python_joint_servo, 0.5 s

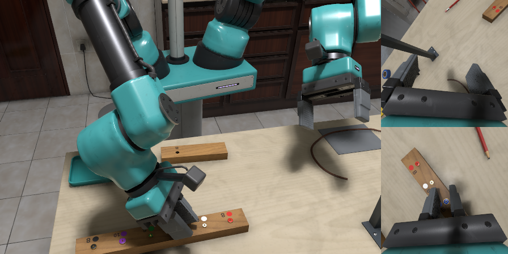R joints 3 46 86 20 30 104, 732 -234 41, 34 47 -82, 81 -59 0, 21. L joints -6 35 103 136 3 -28, 688 76 159, 69 -34 -64, -71 -45 -54, 94. Camera 1087 -343 514, -77 27 -58, 34 94 -1
right.servo_j([0.045, 0.795, 1.499, 0.352, 0.528, 1.816])
right.gripper.move(0.021)
left.servo_j([-0.099, 0.608, 1.791, 2.377, 0.046, -0.492])
left.gripper.move(0.094)

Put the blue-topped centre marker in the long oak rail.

right.servo_j([0.020, 0.702, 1.568, 0.324, 0.544, 1.867])
right.gripper.move(0.035)
